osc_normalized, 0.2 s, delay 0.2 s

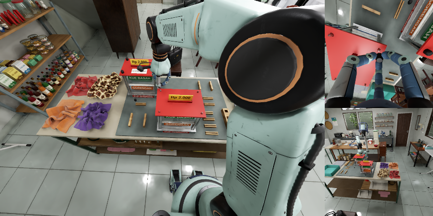R 462 243 1098, 0 0 -100, 98 -18 0, 13, tips 0 -14 146, 14 8 146, -12 7 146. Base. Camera 43 213 1507, 55 3 -84, 5 -100 0

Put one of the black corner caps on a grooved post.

[0.000, 0.000, 0.000, 0.000, 0.000, 0.000, 1.00, 0.000, 0.000, 0.000, 0.000, 0.000, 0.000, 0.000, 0.000, 0.000, 0.000, 0.000, 0.000]
